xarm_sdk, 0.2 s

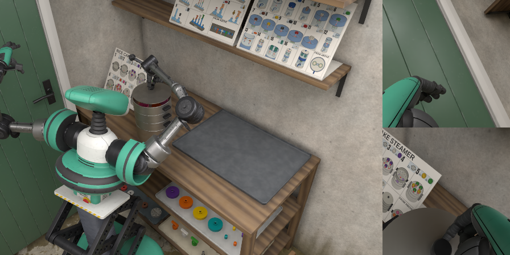R 514 18 1113, -3 23 -97, 100 8 -2, 15, tips 15 25 124, 15 65 125, 7 45 62, -10 42 56, -22 41 51. L 149 471 1310, 72 30 -62, -45 -48 -75, 96, tips 15 12 123, 21 -106 124, 4 -106 125, -13 -107 122, -28 -104 102. Base. Camera -699 -896 2052, 68 38 -63, 49 -87 0
right.set_servo_cartesian([514.4, 17.7, 1113.2, -179.1, -13.6, 94.2])
right.set_gripper_position(131)
right.move_thumb(15.0, 25.1, 124.1)
right.move_index(14.9, 64.8, 125.2)
right.move_middle(6.8, 44.9, 62.3)
right.move_ring(-10.4, 42.1, 55.9)
right.move_little(-21.9, 41.4, 51.1)
left.set_servo_cartesian([149.1, 470.7, 1309.7, -129.6, -12.3, -57.1])
left.set_gripper_position(850)
left.move_thumb(15.1, 12.0, 123.1)
left.move_index(21.1, -105.7, 124.2)
left.move_middle(4.0, -106.2, 125.3)
left.move_ring(-12.5, -106.9, 121.5)
left.move_little(-28.1, -104.4, 102.2)
base.move(0.0, 0.0, 0.0)

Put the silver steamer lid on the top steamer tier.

right.set_servo_cartesian([515.7, 21.9, 1106.8, -179.0, -13.3, 94.2])
right.set_gripper_position(2)
right.move_thumb(18.3, 57.9, 111.6)
right.move_index(21.8, 32.0, 109.8)
right.move_middle(6.8, 44.9, 62.2)
right.move_ring(-10.6, 42.4, 55.6)
right.move_little(-21.5, 41.3, 51.0)
left.set_servo_cartesian([149.3, 471.4, 1309.3, -129.7, -12.3, -57.1])
base.move(0.0, 0.1, 0.0)
